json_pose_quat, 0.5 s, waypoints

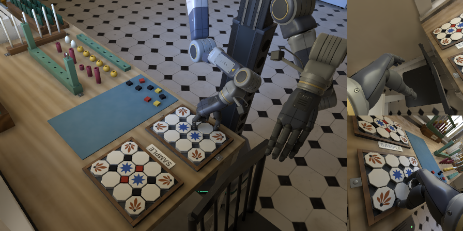R 360 154 22, 0 0 -100, 71 -70 0, 41, tips 17 10 125, 14 87 125, 7 44 67, -10 42 59, -22 40 54. L 422 420 231, 0 0 -100, -98 -19 0, 96, tips 15 12 123, 21 -106 124, 4 -106 125, -13 -107 122, -28 -104 102. Base. Camera 952 539 741, -53 -49 -69, -71 71 4
{"right": {"position": [0.360, 0.154, 0.022], "rotation": [0.001, -0.923, -0.385, -0.001], "gripper": 0.041, "thumb": [0.017, 0.010, 0.125], "index": [0.014, 0.087, 0.125], "middle": [0.007, 0.044, 0.067], "ring": [-0.010, 0.042, 0.059], "little": [-0.022, 0.040, 0.054]}, "left": {"position": [0.422, 0.420, 0.231], "rotation": [0.001, 0.773, -0.635, -0.001], "gripper": 0.096, "thumb": [0.015, 0.012, 0.123], "index": [0.021, -0.106, 0.124], "middle": [0.004, -0.106, 0.125], "ring": [-0.013, -0.107, 0.122], "little": [-0.028, -0.104, 0.102]}, "base": [0.000, 0.000, 0.000]}

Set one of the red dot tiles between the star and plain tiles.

{"right": {"position": [0.359, 0.153, 0.037], "rotation": [0.001, -0.923, -0.386, 0.000], "gripper": 0.045, "thumb": [0.015, 0.006, 0.124], "index": [0.015, 0.088, 0.125], "middle": [0.007, 0.043, 0.074], "ring": [-0.010, 0.041, 0.063], "little": [-0.021, 0.039, 0.059]}}
